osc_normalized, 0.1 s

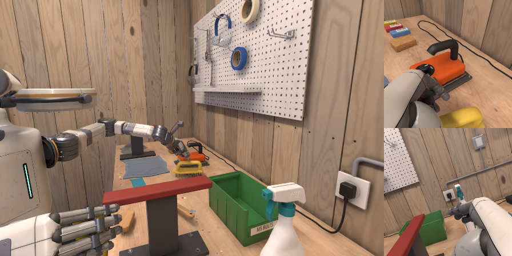R 450 -32 1127, -12 91 -41, 90 27 35, 96, tips 15 -12 123, 21 106 124, 4 106 125, -13 107 122, -28 104 102. L 295 665 993, 53 26 -80, 46 -89 1, 31, tips 15 -15 124, 15 -79 125, 6 -44 75, -10 -41 66, -21 -39 60. Camera 745 -219 1342, -42 88 -20, 90 43 -2

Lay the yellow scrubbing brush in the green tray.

[0.000, 0.000, 0.000, 0.000, 0.000, 0.000, -1.00, 0.000, 0.000, 0.000, 0.000, 0.000, 0.000, 0.000, 0.000, 0.000, 0.000, 0.000, 0.000, 0.000, 0.000, 0.000, 0.003, -0.002, -0.043, 0.006, -0.003, -0.001, 0.47, 0.001, -0.010, 0.000, 0.001, 0.012, -0.003, 0.000, 0.000, 0.000, 0.000, 0.000, 0.000, 0.000, 0.000, 0.000]
